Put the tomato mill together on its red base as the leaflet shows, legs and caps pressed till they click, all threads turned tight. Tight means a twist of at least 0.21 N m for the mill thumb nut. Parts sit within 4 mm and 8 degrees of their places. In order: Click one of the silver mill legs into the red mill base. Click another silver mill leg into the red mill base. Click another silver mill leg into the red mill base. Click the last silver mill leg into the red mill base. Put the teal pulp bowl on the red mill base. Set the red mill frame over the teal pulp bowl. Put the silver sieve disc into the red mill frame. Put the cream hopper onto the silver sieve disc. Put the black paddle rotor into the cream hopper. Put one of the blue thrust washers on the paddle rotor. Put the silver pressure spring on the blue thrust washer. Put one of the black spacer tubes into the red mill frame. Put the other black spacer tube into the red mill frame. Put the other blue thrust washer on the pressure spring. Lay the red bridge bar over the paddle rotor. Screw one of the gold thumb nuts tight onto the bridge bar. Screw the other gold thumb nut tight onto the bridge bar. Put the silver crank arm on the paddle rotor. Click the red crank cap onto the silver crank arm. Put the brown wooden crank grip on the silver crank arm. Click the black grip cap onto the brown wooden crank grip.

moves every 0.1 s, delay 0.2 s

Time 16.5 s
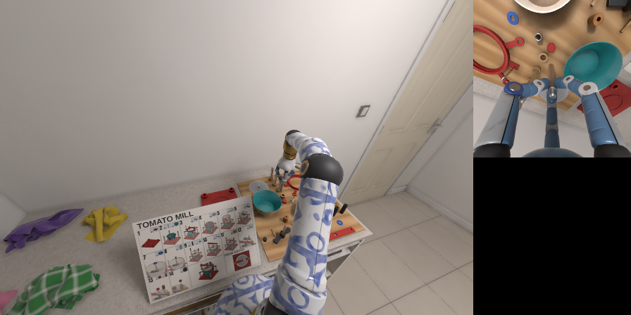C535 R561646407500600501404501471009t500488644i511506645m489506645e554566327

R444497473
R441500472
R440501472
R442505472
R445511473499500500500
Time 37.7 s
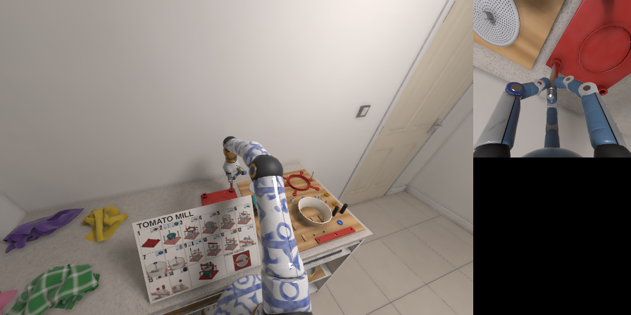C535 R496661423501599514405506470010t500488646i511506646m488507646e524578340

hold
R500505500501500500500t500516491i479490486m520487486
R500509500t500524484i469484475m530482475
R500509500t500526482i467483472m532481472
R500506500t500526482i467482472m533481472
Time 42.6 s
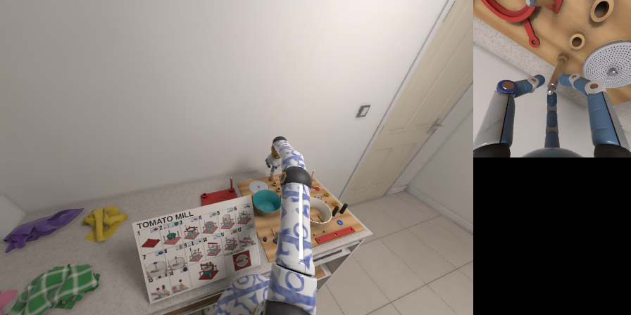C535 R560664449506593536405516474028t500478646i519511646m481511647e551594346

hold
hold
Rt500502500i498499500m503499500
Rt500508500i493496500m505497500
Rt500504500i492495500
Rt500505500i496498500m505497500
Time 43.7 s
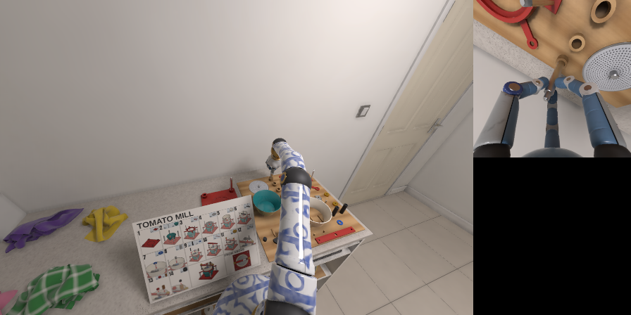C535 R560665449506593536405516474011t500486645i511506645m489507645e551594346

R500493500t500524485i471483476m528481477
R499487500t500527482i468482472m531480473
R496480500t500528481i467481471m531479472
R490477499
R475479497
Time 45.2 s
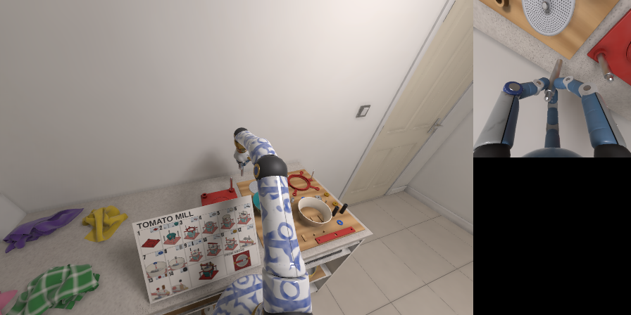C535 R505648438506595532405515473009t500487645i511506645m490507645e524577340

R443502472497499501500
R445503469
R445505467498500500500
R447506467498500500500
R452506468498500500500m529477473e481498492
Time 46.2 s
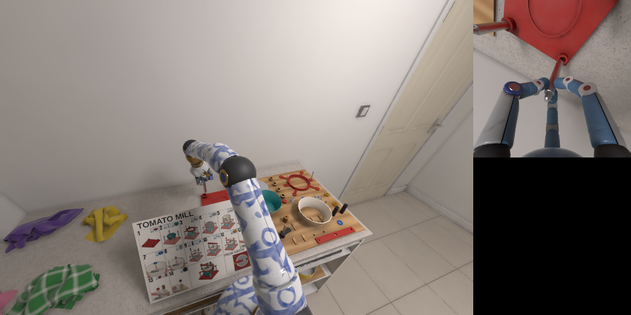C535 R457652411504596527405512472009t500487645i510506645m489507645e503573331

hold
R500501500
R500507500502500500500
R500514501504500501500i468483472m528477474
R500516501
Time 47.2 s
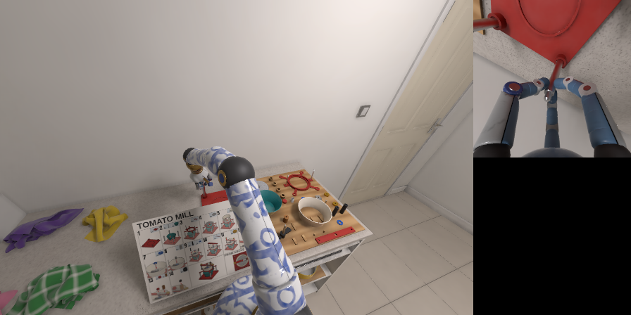C535 R456660411503595531405512472009t500487645i510506645m489506645e503573331

hold
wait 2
R501504500
R501508500501499499500t500529480i468482471m529477473
R501509500
R500507500500500500500
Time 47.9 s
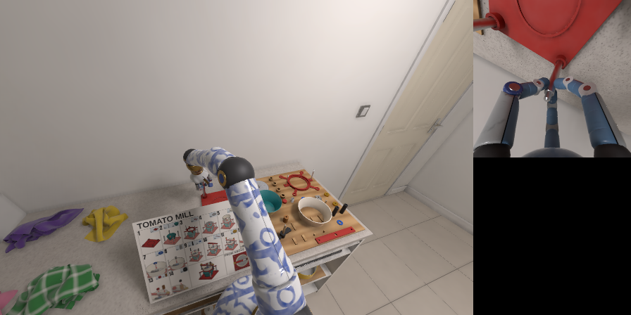C535 R457662411503595531405512472009t500487645i510506645m489506645e502574332

R500505500
R500506500
hold
hold
R501502501
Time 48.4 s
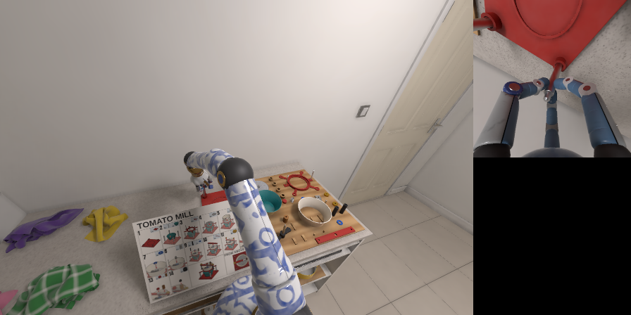C535 R456664412503595532405512472009t500487645i510506644m489506645e502574332

R501499501
R500498501
R500499500
hold
hold
R500498500
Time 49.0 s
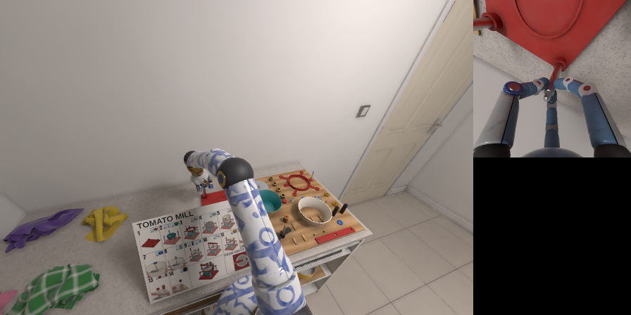C535 R456663411503595531405512472009t500487645i510506644m489506645e502574332

hold
R500502500
R501506500t500529479i469481471
R501507500
R501508500
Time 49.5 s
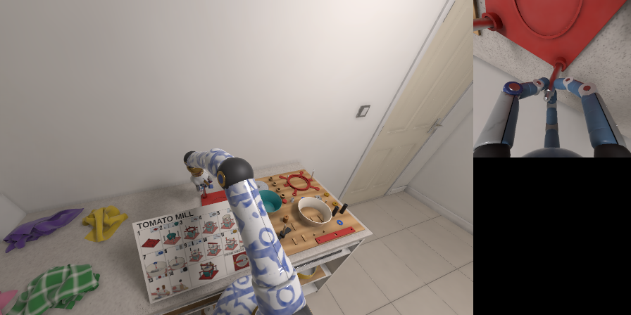C535 R456664411503595531405512472009t500486645i510506644m488506645e502574332

R500509501
R501507501
R502502501
R501498501i470481473
R501497501
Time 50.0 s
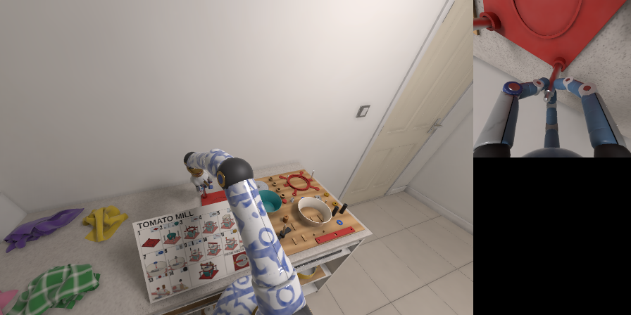C535 R456664411503595531405512472009t500487645i510506644m488506645e502574332

R501497500501501500500
Ri469480471
hold
Rt500523485i475484480m524483482
Rt500508496i491494495m509493495
Rt500499500i501500500m500499500
R501497500t500499500i501500500m499500500
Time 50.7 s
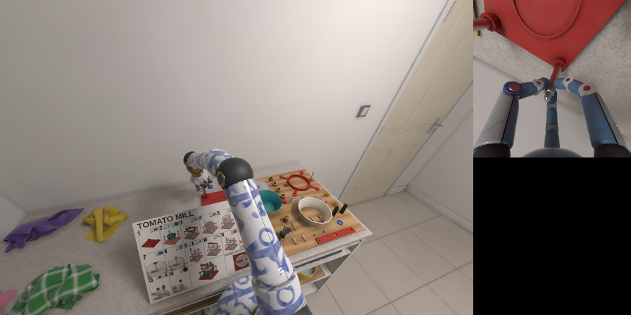C535 R456664411503595532405512473010t500487645i510506645m489507645e502574331

R502497501t500499499i501501499m499500499
R501494500t500498499i501500499m498500499
R500490500t500497500i501501499m497500499
R500480500t500498500i501500499
R500472500
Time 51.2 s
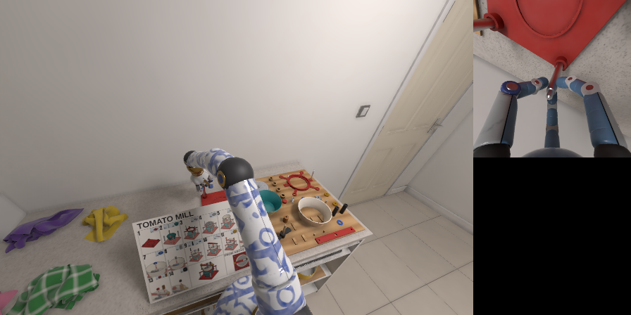C535 R457662411503595532405513473017t500484644i514509645m485508645e502573331

R500471499
R500475500t500498501i503501501m498502501
R500485500t500497502i504502502
Rt500497502
Rt500498501m498502501
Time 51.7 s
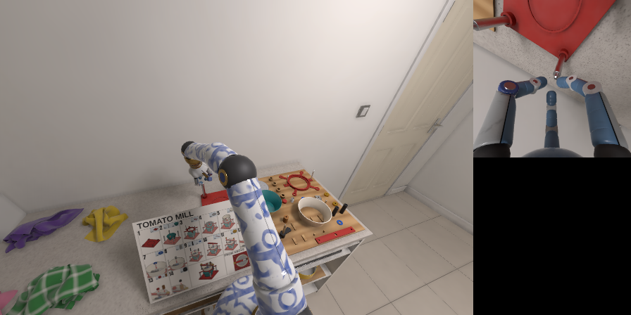C535 R456649411503595532405512473021t500481645i516509645m483509645e504570329

hold
Rt500498501i502501501
Rt500486504i513507504m488507504
Rt500455503i538522503m462522503
Rt500432491i561535491m439535492
Rt500437482i562536479m438536479
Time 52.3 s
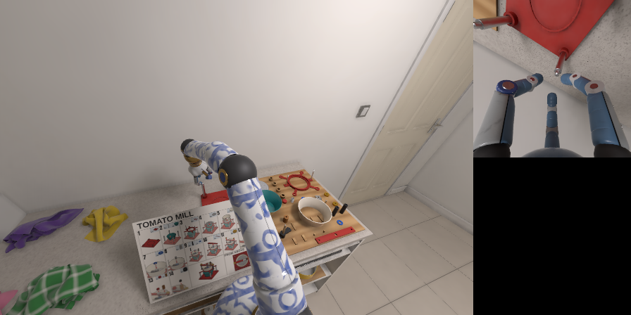C535 R456648411503595532405512473061t500460651i533519651m467519651e504570328

Rt500457478i542524478m458524478
Rt500480486
Rt500492493
Rt500495495
Rt500499498i501501499
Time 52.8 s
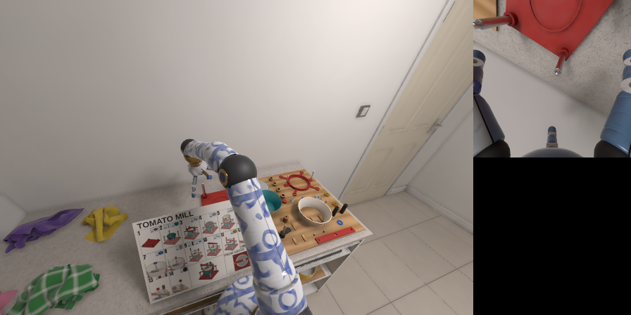C535 R456648411503595532405512473142t500392629i595554630m405555630e504570328

R503500500t500502501i498499501m503499501
R514500498499501500500t500508506i492495505m508496505
R527500494498502501500t500512510i489494508m511494508
R543501491497505502500t500512510i490494508m510494508
R554502489495507503500t500506504i491495506m509495506
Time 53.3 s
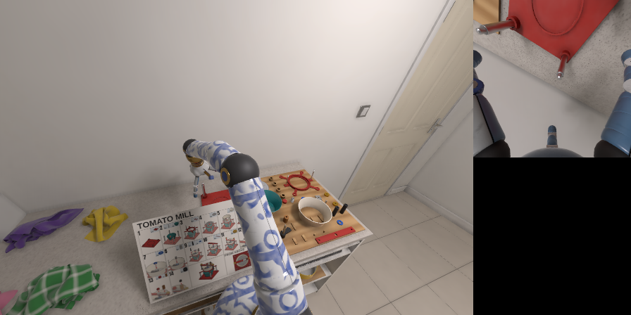C535 R462649410503595531404512474142t500399634i588551634m412551634e507567327

R560502488494510503500t500501501i498499502m503498502
R563502488493511503500t500505502i493496504m508495504
R563502487491512503500t500516507i480488509m520488509
R563503488491513503500t500502501i497498502m501499501
R563503488491513502500t500495498i507504496m492505496
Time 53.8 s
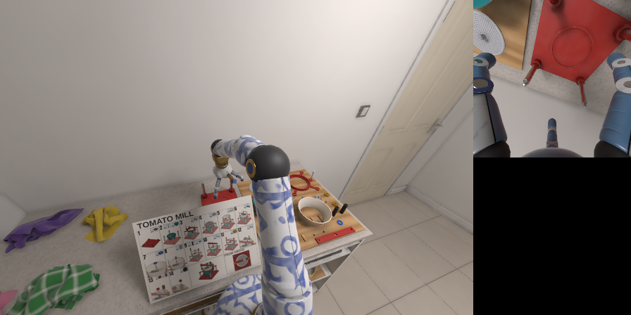C535 R494650404502598520400504491142t500411641i575543643m426542643e523558322

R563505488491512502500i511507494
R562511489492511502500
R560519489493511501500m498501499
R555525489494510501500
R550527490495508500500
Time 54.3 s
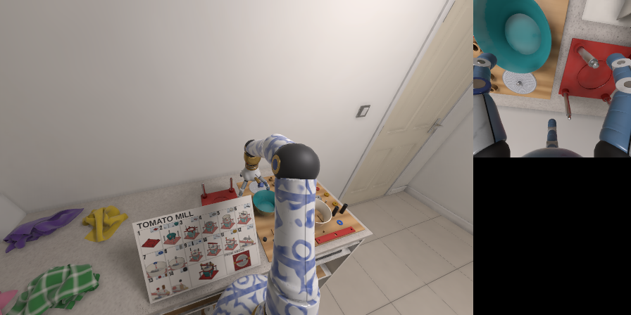C535 R527655397500600506401500513142t500406639i581547639m419547639e536557320

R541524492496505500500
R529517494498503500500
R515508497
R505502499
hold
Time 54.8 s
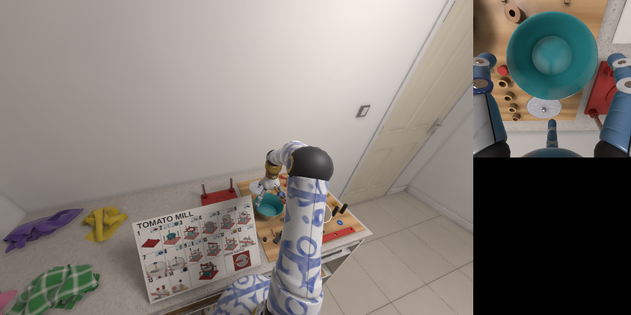C535 R545666393500600500402500521142t500406639i581547639m418547639e544560323

hold
R501498492
R502497485
R502498482
R502499484499501500500
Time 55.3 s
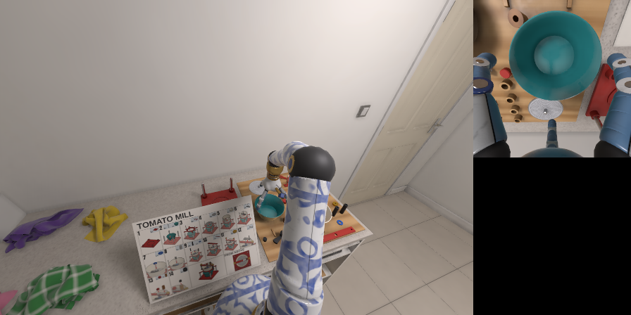C535 R546665390500600500402500521142t500406639i581547639m418547639e544558321

R501500489
hold
hold
hold
R500507501t500501501m501499501
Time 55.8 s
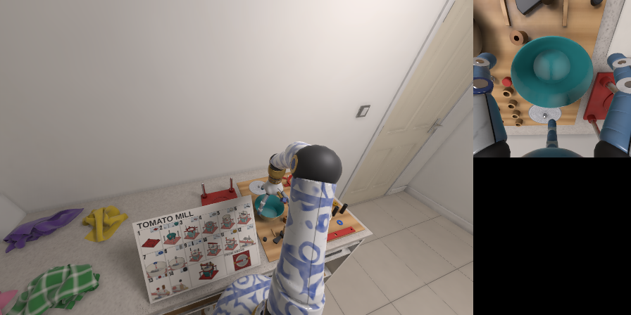C535 R546665385500600500403500522142t500406639i581547639m418547639e544556318

R500514501501500499500t500507504i493496504m509495505
R500516501t500503502i500500501m503499502
R500511499t500504502i496498502m505497503
R500506499t500512504i486491506m516491506
Rt500498499i500500501m498501499
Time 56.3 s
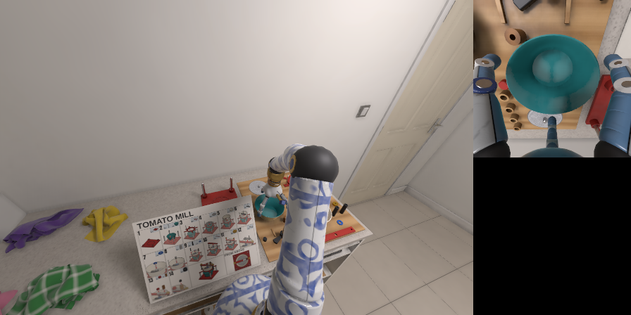C535 R546671385501600500402501522142t500411642i579546641m423545642e544558320

Rt500495498i505502498
Ri507505496m491505495
Rt500502501i499500501m500500501
Rt500509505i492496505m507496505
Rt500509504i490494505m510494505
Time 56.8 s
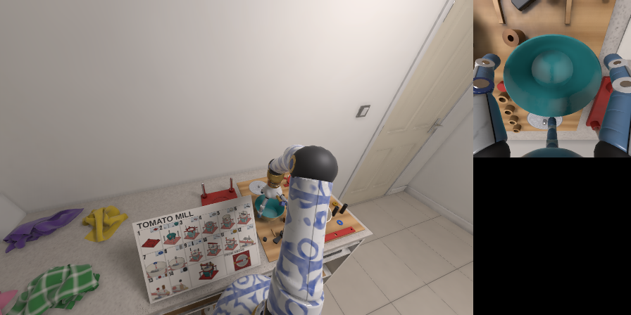C535 R546671386501600500402501522142t500410642i578545641m421545641e544558320

Rt500504503i494496503m505497503
Ri502501499m503498501
R500500500t500502500i488493504m511494504
Rt500517504i468482507m531482507
Rt500532505i449471504m549472504
R500499500t500534505i449471502m550472502
R500495500t500529505i455474504m545476504
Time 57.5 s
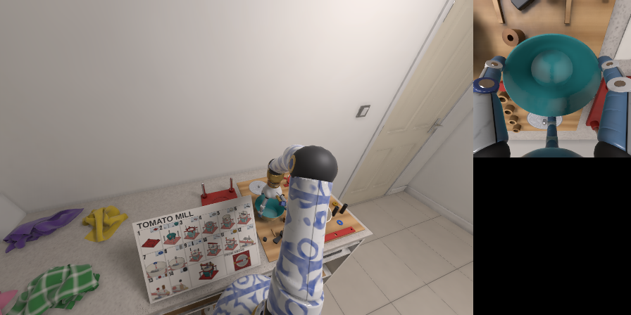C535 R546671386501600500402501522142t500418646i570540646m430539647e544558320

R498488501t500525505i459477505m541478505
R490478507t500522505i463479505m536481505
R481469513t500520505i467482506m532483506
R471464519t500518504i470483506m529485505
R463462523499499501500t500516504i472485506m527486505
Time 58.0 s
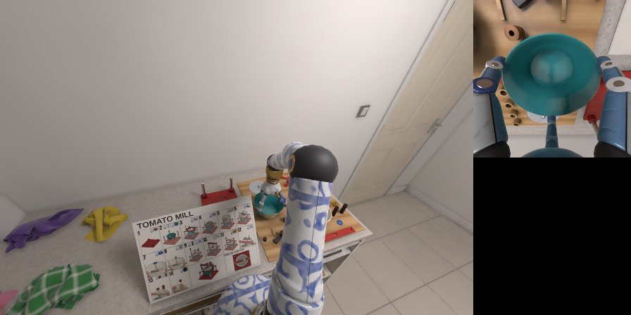C535 R542663388501600500403501522142t500418646i570539646m431539647e542557319

R457461523i473485506m526487505
R455463521t500515504i474486506m524488505
R454467517i475487506m523488505
R454473513t500514504
R455487508
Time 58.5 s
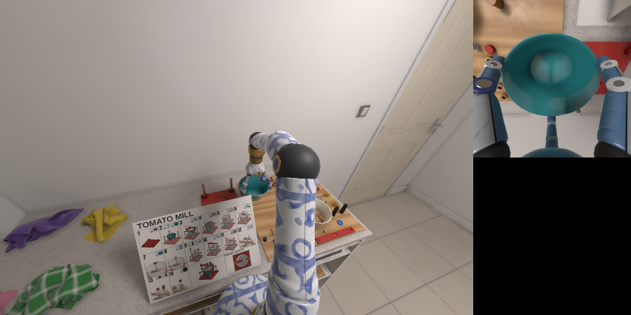C535 R520643399500600499402500522142t500417645i570539646m431539647e533558322

R456501503t500515504i476487506m522489505
R456518499
R455530496
R457538494
R461539493
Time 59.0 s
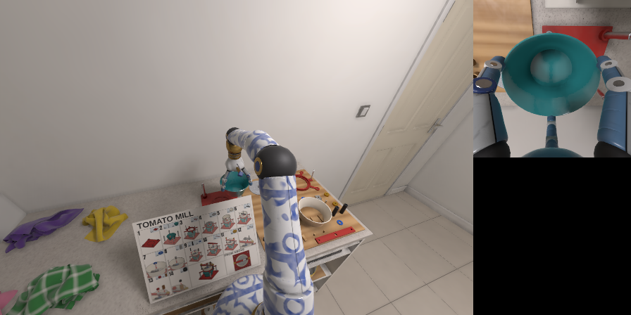C535 R496647401500600500402500522142t500417645i570539646m430539647e523563327

R471533494500500501500
R482525495
R492513497
hold
R500499500
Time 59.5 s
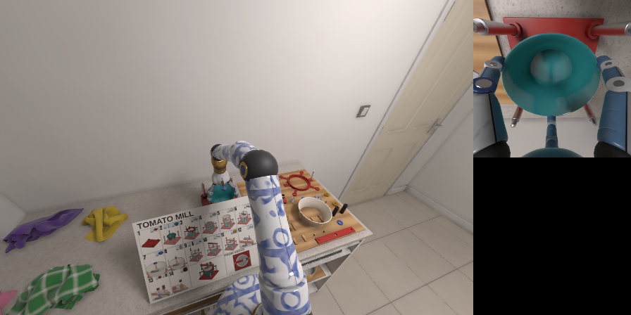C535 R482663398500600500402500522142t500417645i570539646m430539647e517568331

hold
R500500500
R499506500t500516505i477486506m521488505
R498512501
R498513501
R499510500t500518505i475486506m522488506
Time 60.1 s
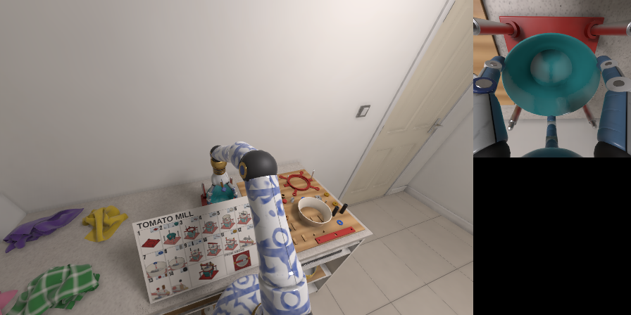C535 R482665399500600500402500522142t500417645i571539646m430538647e516569332

R500507499t500519505i474485506m524487506
R500505500t500520505i473484506m525486506
Ri473483506
Rt500521505i472483506m526486505
hold
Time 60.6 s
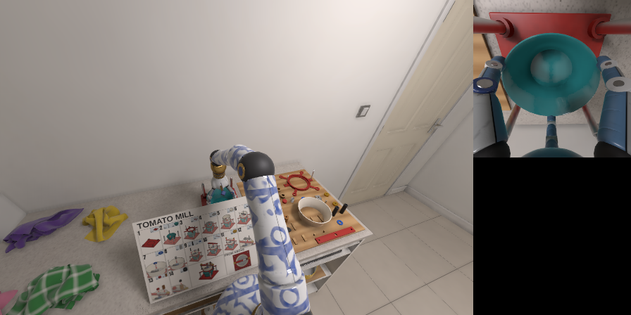C535 R481670399500600500402500522142t500417646i570539646m430538647e515571334

hold
Rt500510503i486492504m513493504
Rt500499500i499500500m499500500
Ri501501500
R501499500t500499500m499501500
R501494500t500499500i501501501m499501500
R500487500t500498499i501501500m498501499
R500474500t500493496i506504496m494504496
R500464500m494505495
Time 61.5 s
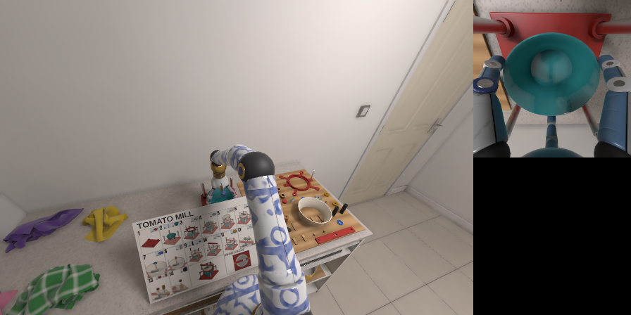C535 R481668399500600500402500522142t500415645i574541646m428540646e516570333

R500462500m495504496
R500468500t500499499
R500482500i500501499
hold
hold
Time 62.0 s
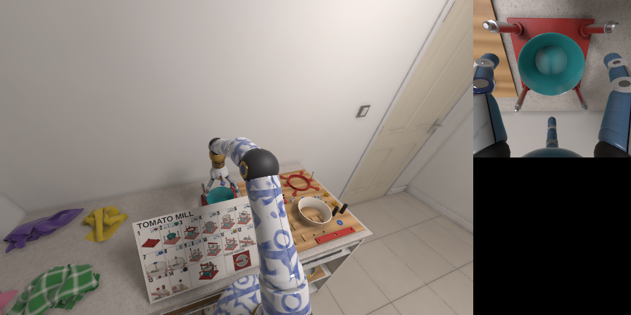C535 R481651399499600500402499522142t500408641i579545642m422545641e517565328

hold
hold
B500495500
B500485500
B500474499
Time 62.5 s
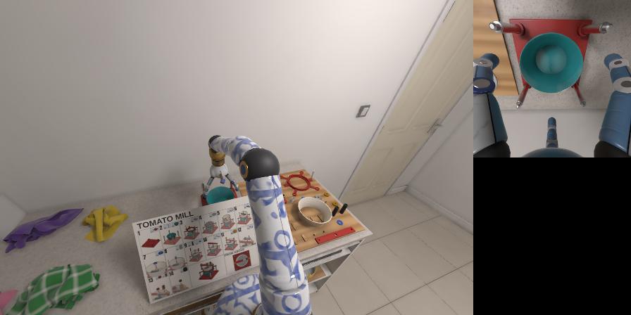C535 R482651399500600500402500522142t500408641i579545641m421545641e517565329

B501464499
B501456499
B500450499
B500446499
B500443499
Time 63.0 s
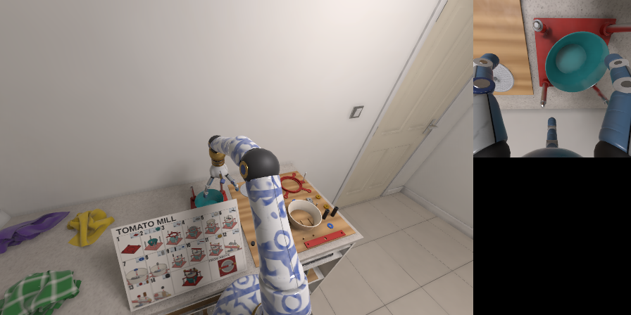C535 R481651399500600500402500522142t500408641i579545641m421545641e517565328

B501443499
B501446499
B500452499
B500459499
B500467499
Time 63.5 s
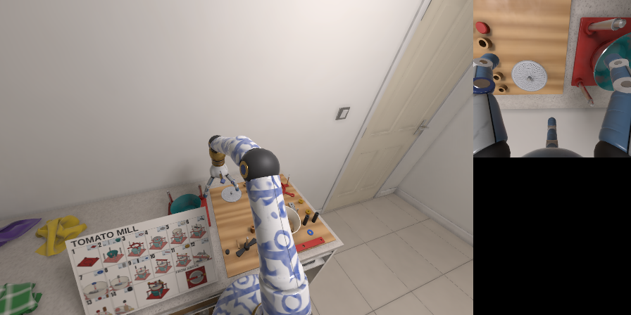C535 R481651399499600500402500522142t500408641i579545641m421545641e517565328

B500477499
B500488500
hold
hold
hold
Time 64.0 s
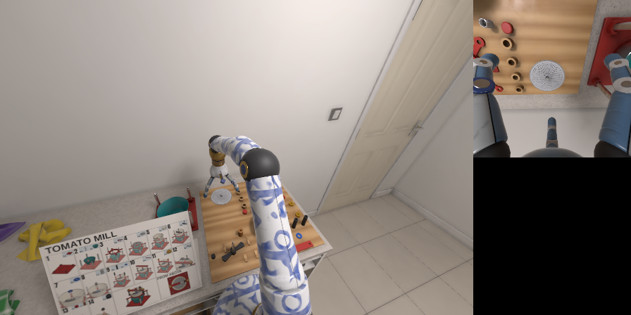C535 R481651399499600500402500522142t500408641i579545641m421545641e517565329

hold
hold
R511502505t500502501
R524506510
R538509516t500509504i489494505m511494505
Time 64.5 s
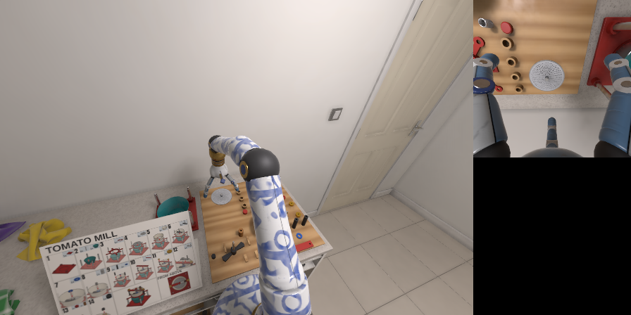C535 R483651400500600500402500522142t500409641i579545641m421545641e518565329

R547512520t500502501i499500501m501500501
R553515522t500503501i496498502m504498502
R555517523t500499500i502501500m499501500
R554519523m499500500
R553521523501500500500t500499500m499501500
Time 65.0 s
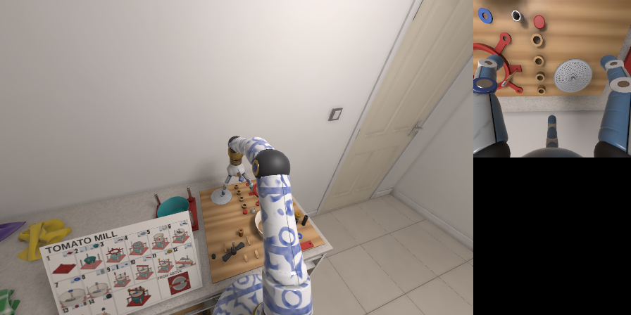C535 R507658410500600499402500522142t500414644i574543644m426543644e528570335

R553524523
R552525522
R550525521501501500500
R547524519
R537520516
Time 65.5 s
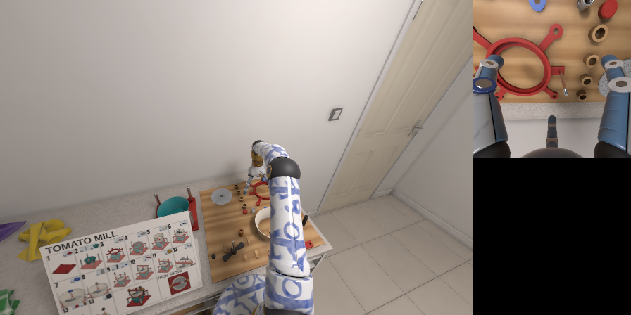C535 R535671421499600499402500521142t500413644i575544644m425544644e540584344

R526515511
R514508506
hold
hold
hold
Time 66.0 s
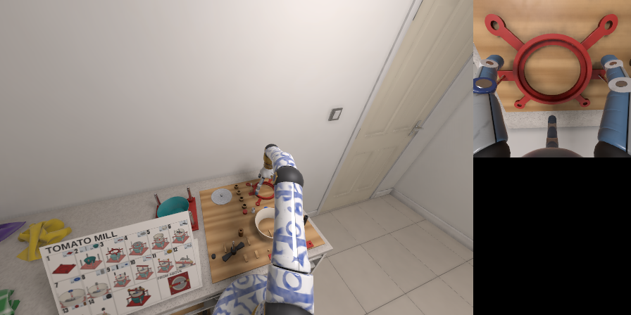C535 R547678426500600499402500522142t500413644i575544644m425544644e544594347

hold
R499507497
R499514495501499499500
R500515495
R500512498500500500500
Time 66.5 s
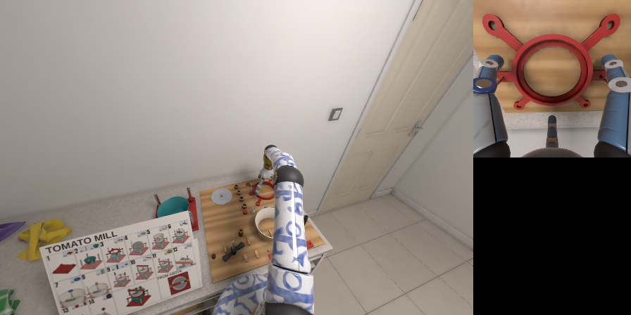C535 R547681425500600500402500521142t500413644i575544644m425544644e545593347

R500507500
hold
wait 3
Rt500504503i497498502m502499502
Rt500506503i492496503m507496503
Rt500506502i491495502m509494502
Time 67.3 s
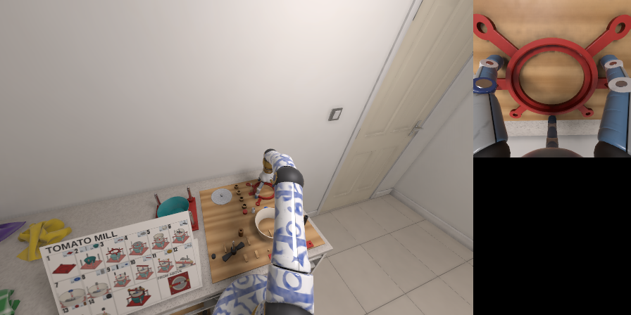C535 R547684425500600500402500521142t500413644i575544644m425544644e545594348

Ri497498501m504497501
Ri499499500m503498500
Rt500497499i497498501m503499501
Rt500510504i479488505m521488505
Rt500526505i461477503m539478503
Rt500534505i451472500m548473500
